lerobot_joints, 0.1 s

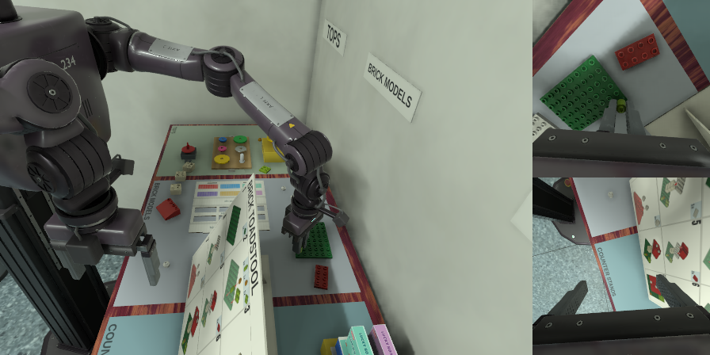R joints 137 58 -123 139 -77 21 69, 331 -215 227, 0 0 -100, 99 14 0, 110. L joints 86 4 -112 45 -70 13 106, 605 77 38, 0 0 -100, -48 -88 0, 14. Torso joints 719. Base. Camera 603 -465 642, -14 79 -59, 98 20 4
{"right_j1.pos": 136.6, "right_j2.pos": 57.9, "right_j3.pos": -123.4, "right_j4.pos": 139.4, "right_j5.pos": -77.1, "right_j6.pos": 20.7, "right_j7.pos": 69.1, "right_grip.pos": 100, "left_j1.pos": 85.8, "left_j2.pos": 3.7, "left_j3.pos": -112.3, "left_j4.pos": 45.1, "left_j5.pos": -70.4, "left_j6.pos": 12.6, "left_j7.pos": 105.8, "left_grip.pos": 13, "t1.pos": 719.5, "forward.pos": 0.0, "left.pos": 0.0, "turn_left.pos": 0.0}

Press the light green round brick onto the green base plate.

{"right_j1.pos": 136.6, "right_j2.pos": 57.8, "right_j3.pos": -123.4, "right_j4.pos": 139.4, "right_j5.pos": -77.1, "right_j6.pos": 20.7, "right_j7.pos": 69.1, "right_grip.pos": 100, "left_j1.pos": 85.3, "left_j2.pos": 3.1, "left_j3.pos": -112.6, "left_j4.pos": 43.9, "left_j5.pos": -70.1, "left_j6.pos": 12.9, "left_j7.pos": 105.4, "left_grip.pos": 0, "t1.pos": 719.4, "forward.pos": 0.0, "left.pos": 0.1, "turn_left.pos": 0.0}
